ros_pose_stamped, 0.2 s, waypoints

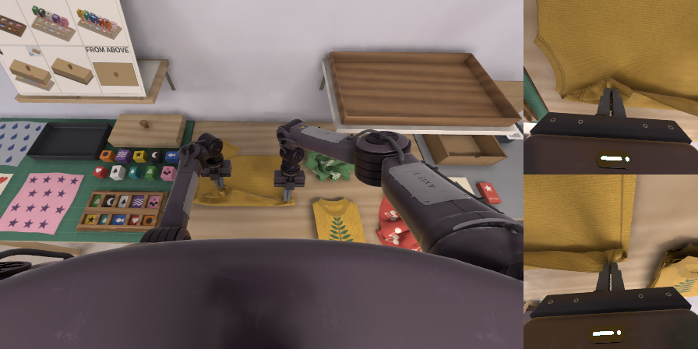R 415 -99 848, -43 1 -90, 0 -100 -1, 3. L 468 172 855, -24 0 -97, 0 -100 0, 3. Base. Head 0 62. Camera 121 1 1603, 47 0 -89, 0 -100 0
right_pose: {position: {x: 0.4151, y: -0.0993, z: 0.8479}, orientation: {x: -0.976, y: 0.002, z: 0.219, w: 0.004}}
right_gripper: {position: 0.0029}
left_pose: {position: {x: 0.4683, y: 0.1719, z: 0.8547}, orientation: {x: 0.993, y: -0.001, z: -0.122, w: 0.002}}
left_gripper: {position: 0.0033}
base: {forward: 0.0000, left: 0.0000, turn_left: 0.000}
head: {pan: 0.002, tilt: 1.082}

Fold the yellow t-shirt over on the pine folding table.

right_pose: {position: {x: 0.4167, y: -0.0992, z: 0.8460}, orientation: {x: -0.976, y: 0.002, z: 0.220, w: 0.003}}
right_gripper: {position: 0.0000}
left_pose: {position: {x: 0.4733, y: 0.1721, z: 0.8478}, orientation: {x: 0.992, y: -0.001, z: -0.129, w: 0.002}}
left_gripper: {position: 0.0000}
base: {forward: -0.0005, left: 0.0002, turn_left: -0.001}
head: {pan: 0.013, tilt: 1.082}
